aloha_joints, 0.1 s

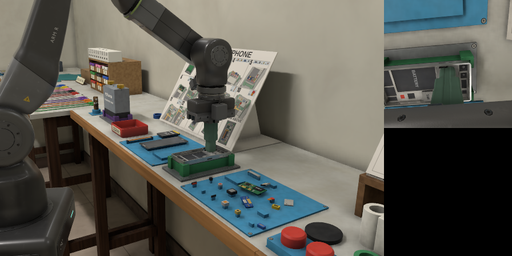R joints -19 32 93 0 55 -94, 512 83 42, 0 0 -100, 92 39 0, 0. Torso joints 345. Camera 340 -779 333, 14 95 -27, 99 -14 0
[-0.326, 0.561, 1.616, -0.005, 0.964, -1.644, 0.00, 0.345]

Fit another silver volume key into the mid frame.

[-0.329, 0.557, 1.622, -0.005, 0.962, -1.640, 0.00, 0.345]
